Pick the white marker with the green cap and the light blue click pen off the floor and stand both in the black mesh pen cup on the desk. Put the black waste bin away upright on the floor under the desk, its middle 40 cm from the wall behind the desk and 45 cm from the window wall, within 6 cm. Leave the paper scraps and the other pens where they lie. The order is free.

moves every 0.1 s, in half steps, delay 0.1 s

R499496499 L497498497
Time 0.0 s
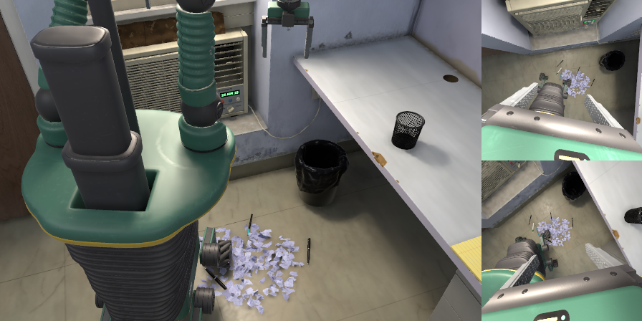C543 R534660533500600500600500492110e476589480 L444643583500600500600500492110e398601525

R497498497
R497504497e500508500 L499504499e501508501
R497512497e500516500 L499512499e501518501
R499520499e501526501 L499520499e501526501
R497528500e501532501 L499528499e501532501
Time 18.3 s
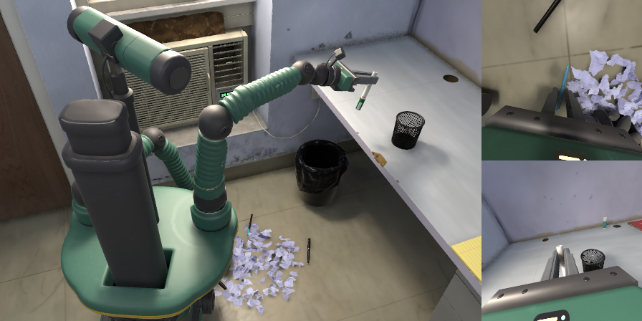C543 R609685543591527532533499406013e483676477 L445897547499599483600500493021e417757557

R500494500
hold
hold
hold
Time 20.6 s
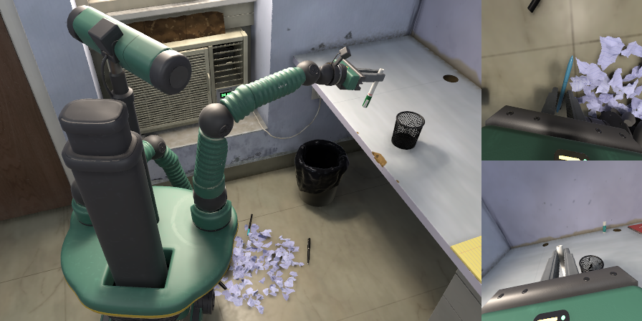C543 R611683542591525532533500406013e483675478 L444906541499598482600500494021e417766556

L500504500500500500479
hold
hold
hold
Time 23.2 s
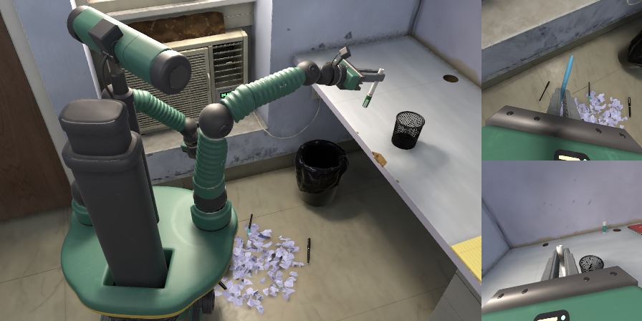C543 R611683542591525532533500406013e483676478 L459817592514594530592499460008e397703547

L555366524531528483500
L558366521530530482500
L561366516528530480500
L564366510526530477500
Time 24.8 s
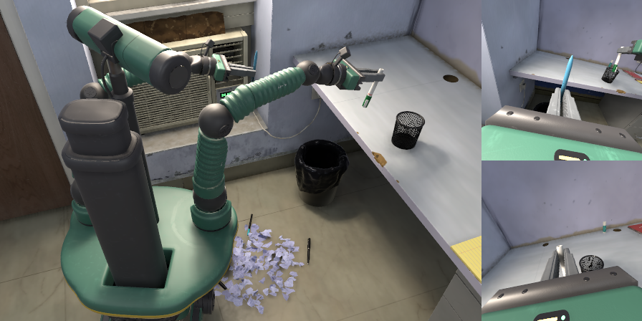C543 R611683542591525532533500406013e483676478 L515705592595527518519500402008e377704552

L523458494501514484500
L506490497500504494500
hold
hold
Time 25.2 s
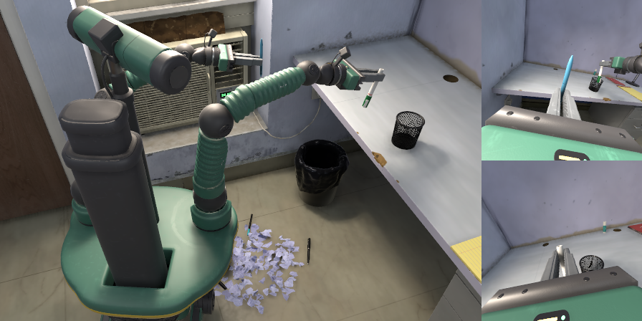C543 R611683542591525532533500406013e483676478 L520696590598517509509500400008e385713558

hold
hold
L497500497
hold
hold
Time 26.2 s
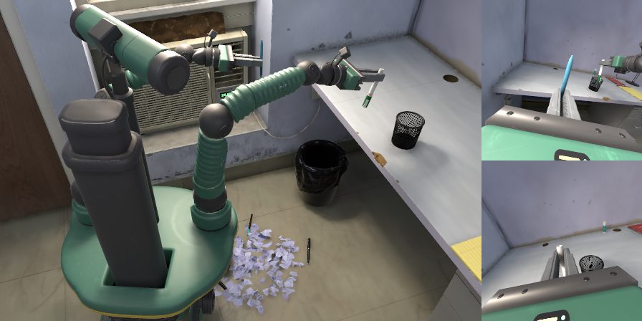C543 R611683542591525532533500406013e483676478 L520696590598518509509500400008e385713558

E429419
E450442
hold
hold
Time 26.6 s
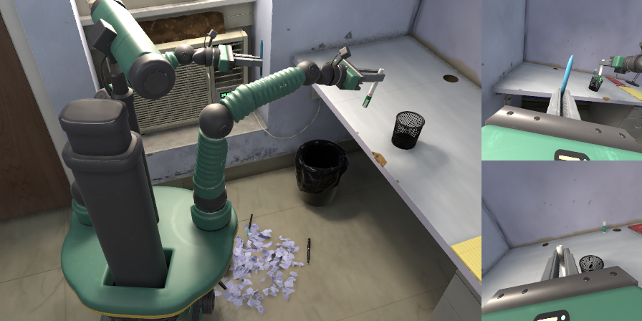C543 R611683542591525532533500406013e483676478 L520696590598518509509500400008e385713558

hold
hold
hold
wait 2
Re493498510
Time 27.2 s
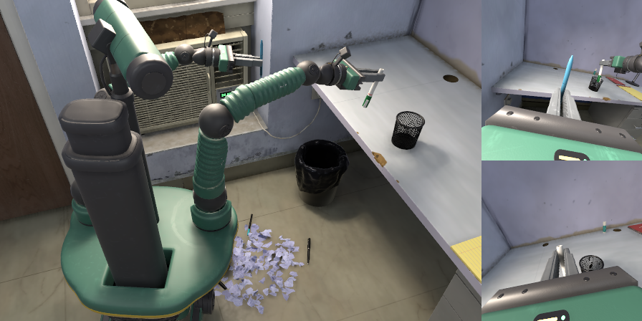C543 R611683542591525532533500406013e483676478 L520696590598518509509500400008e385713558

hold
Re490498517
hold
Re492498516
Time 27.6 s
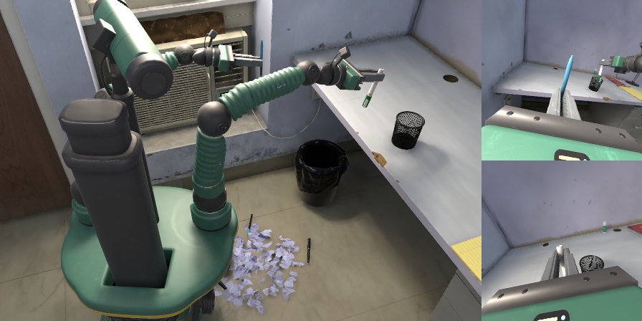C543 R611683542591525532533500406013e482675480 L520696590598518509509500400008e385713558

hold
R499498497e494500513
R514498493501500498500e501500522
R546496477502504496500
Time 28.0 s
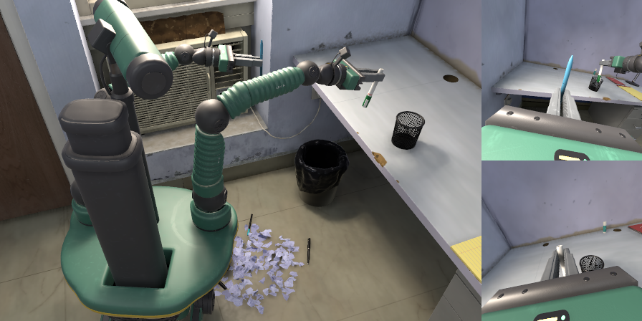C543 R611683542591524532533500406013e480675482 L520696590598518509509500400008e385713558

R568494467502504492500
R578492463502506490500
R582490461502506490500
R582492461503506493500
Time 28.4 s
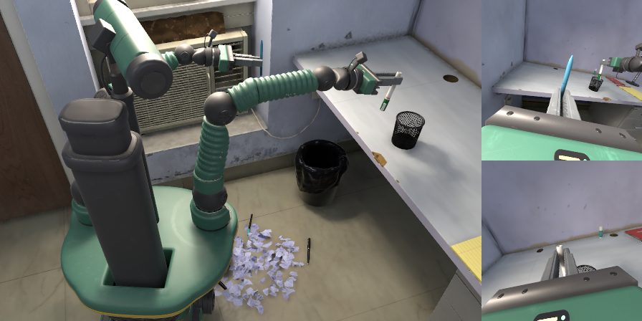C543 R625683536594520529530500405013e486676492 L520696590598518509509500400008e385713558

R580494460503506493500
R578496463503504493500
R565510468503504493500
R539534478
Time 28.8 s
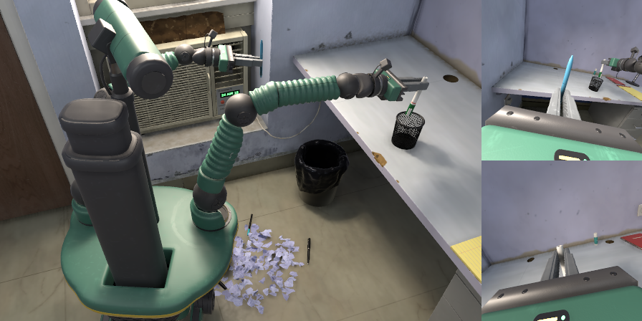C543 R643683528595515526526500404013e500680495 L520696590598518509509500400008e385713558

R515554491
R502562496
R498562499
R496556500
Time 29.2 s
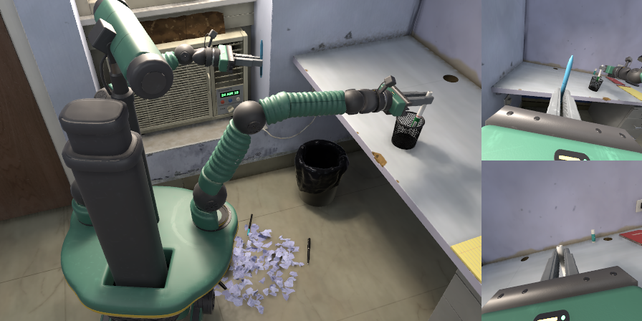C543 R647694526596514525525500403013e505682489 L520696590598518509509500400008e385713558

R495546502
R497538503
R497532501
R498530499
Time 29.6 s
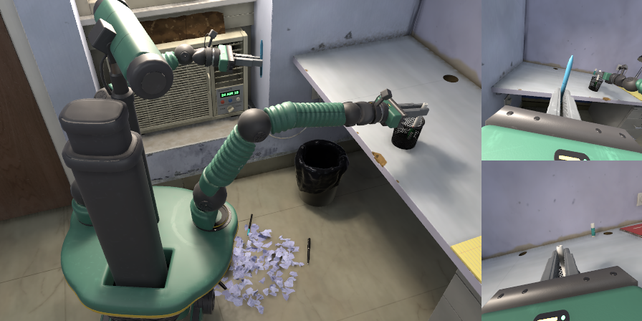C543 R646705526596514525525500403013e508683481 L520696590598518509509500400008e385713558

R498524499
R498510499
R498502499500500500520
hold
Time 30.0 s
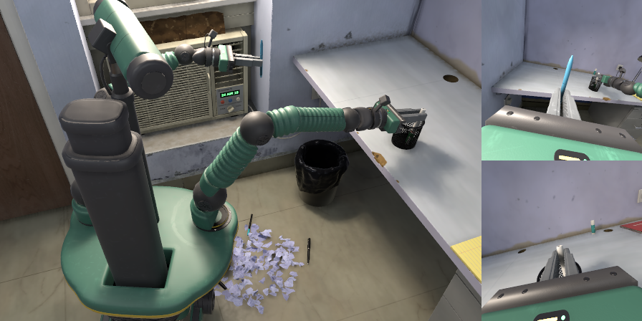C543 R646710526596514525526500403013e510684479 L520696590598518509509500400008e385713558

hold
hold
hold
hold
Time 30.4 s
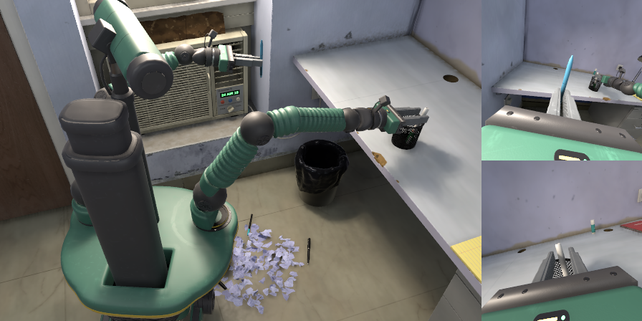C543 R646710526596514525526500403033e510684479 L520696590598518509509500400008e385713558

R487488494
R464476488
R439460483 L496496498
R426446484
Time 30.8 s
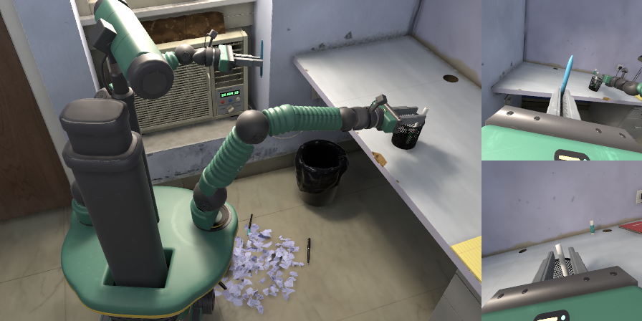C543 R642708525596514525526500403033e507682479 L520696590598518509509500400008e385713558

R436452486500498500500
R464474492e460488515
Re485496519
hold
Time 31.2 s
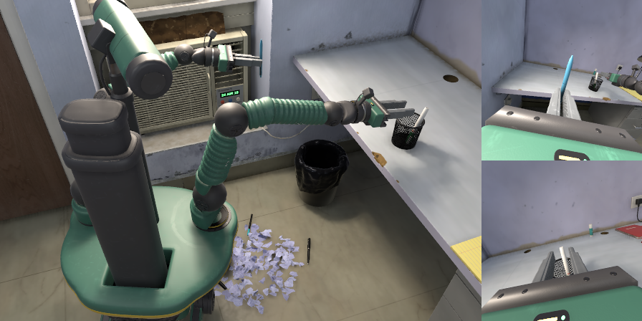C543 R631701523596514526526500404033e493677481 L519696590598517509509500400008e385713558

Re497500516
hold
Re497500516
hold
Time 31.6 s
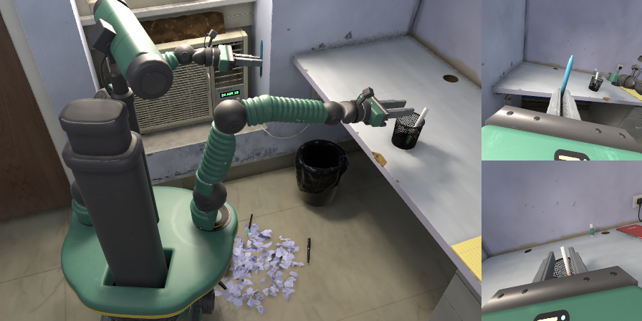C543 R632701523595514527527500404033e492677484 L520696590598518509509500400008e385713558

Re497500516
hold
Re497500516
hold
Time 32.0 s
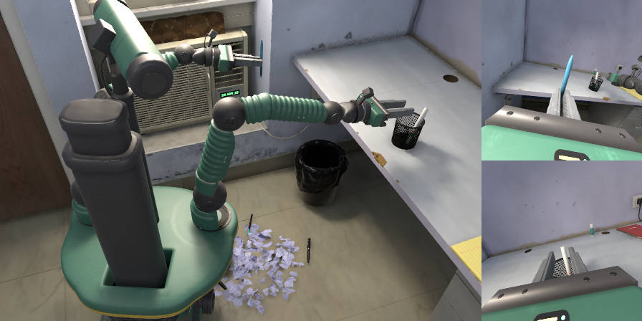C543 R632701523596514526526500404033e492677487 L520696590598518509509500400008e385713558

Re499500517
hold
R473482516501494498500
R436462534501482498500
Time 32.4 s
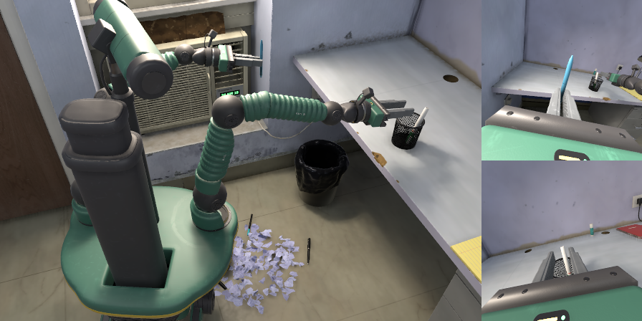C543 R631701523595514527527500404033e491677489 L520696590598518509509500400008e385713558

R413454566503470497500
R412468592503460497500
R412482609503452499500
R408486610504450500500
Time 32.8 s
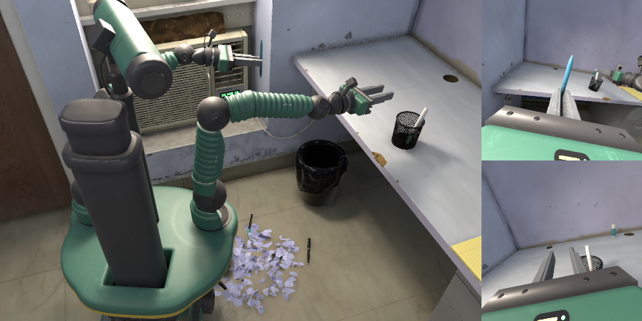C543 R617694536589511544544501410033e481675485 L519696590598517509509500400008e385713558

R398486603505450498500
R392484596503452497500
R386482586503452497500
R378482578505450498500
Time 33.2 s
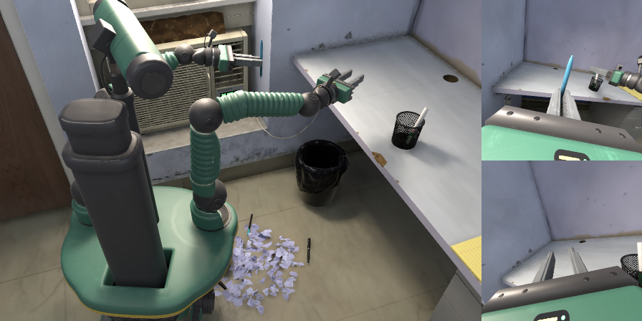C543 R593691560566508575575502434033e476675483 L520696590598518509509500400008e385713558

R373482570505450498500
R369480561503450497500e486502483
R365482550503452497500
R363480540505450498500
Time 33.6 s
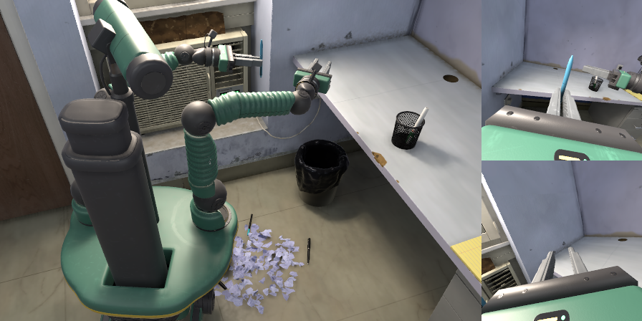C543 R567688574537505593593502463033e471675480 L520696590598518509509500400008e385713558

R361482531505450498500
R357482520503450497500
R354482512504450495500e492502474
R355482504506450496500e501504463
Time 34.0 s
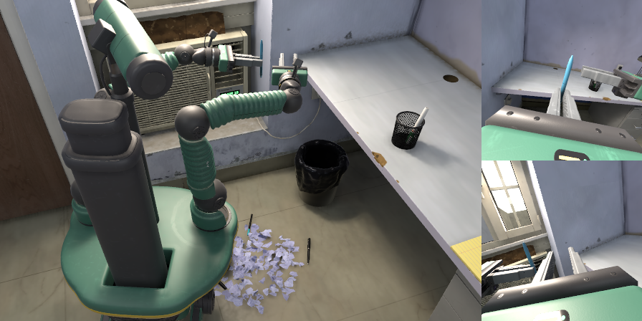C543 R542685579508502600600502492033e467675476 L520696590598518509509500400008e385713558

R391486498503462497500e504504471
R446492497
hold
hold
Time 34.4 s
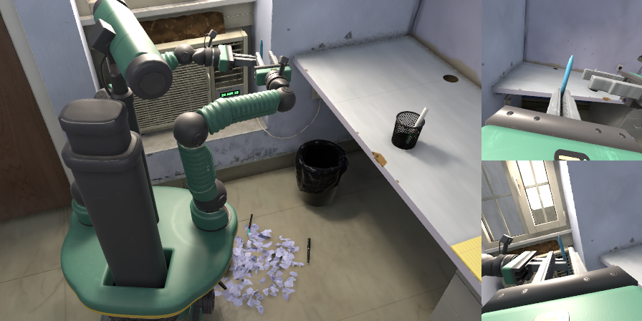C543 R520683580483500599599500517033e467676470 L519696590598518509509500400008e385713558

hold
hold
hold
R501494498
hold
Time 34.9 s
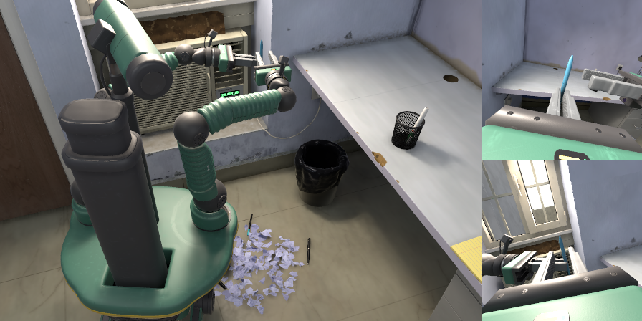C543 R520683580483500598598500517033e467676470 L520696590598518509509500400008e385713558

hold
hold
R495498515500498500500
R492500532
R491500540
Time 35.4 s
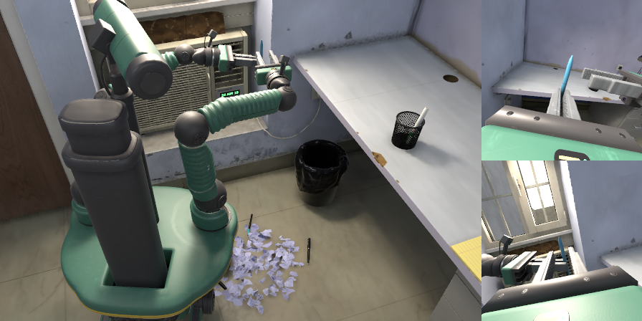C543 R521683581482500598598500518033e468676471 L519696590598518509509500400008e385713558

R490498535
R491498533
R492498532
R495496520
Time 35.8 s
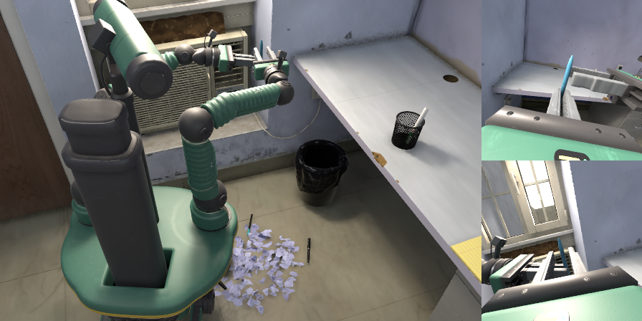C543 R519684589482500598598500518033e470675474 L520696590598518509509500400008e385713558

R496494505500500500467
hold
hold
hold
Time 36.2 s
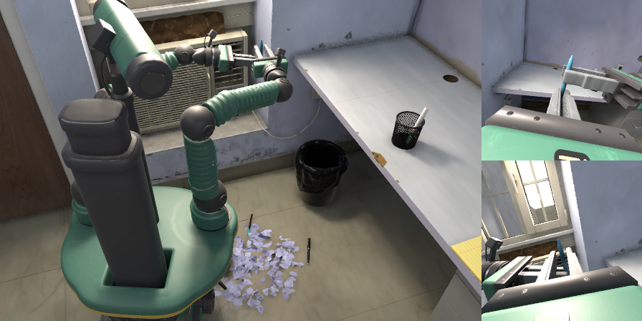C543 R518684592482500598598500518016e471675475 L520696590598518509509500400008e385713558

hold
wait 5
L498496499500500500524
hold
hold
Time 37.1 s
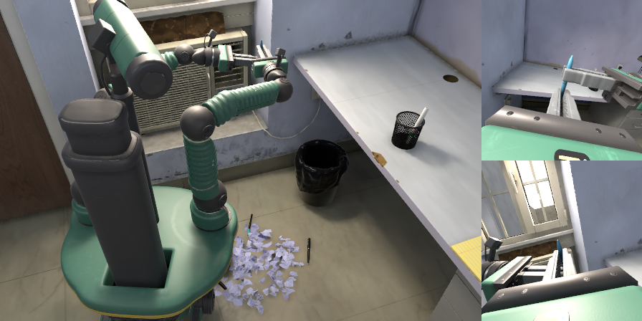C543 R519684592482500598598500518008e471675475 L519696590598518509509500400012e385713558

hold
L495496497
L474492495e476502504
L454488494
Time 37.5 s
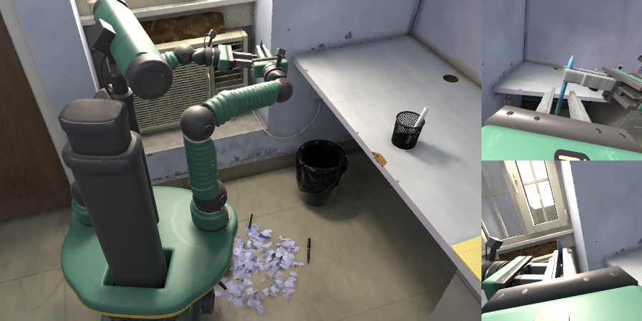C543 R518684592482500598598500518008e471675475 L519696590598518509509500400032e385713558

Re507500494 L462490496
Re513502486 L484494497
Re515502482
Re517502482
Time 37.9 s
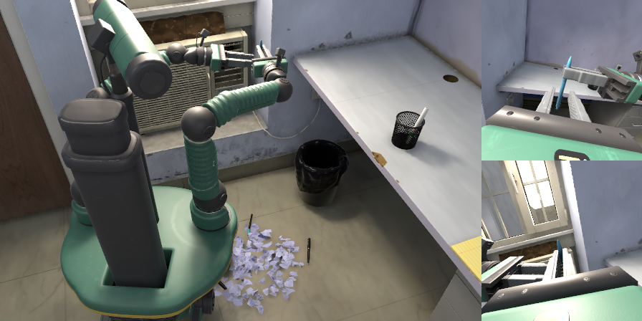C543 R518684592482500598598500518008e472675474 L513695590598518509509500400032e378713558

Re518502480 L499496497
Re521504479
Re522504477
Re523506478
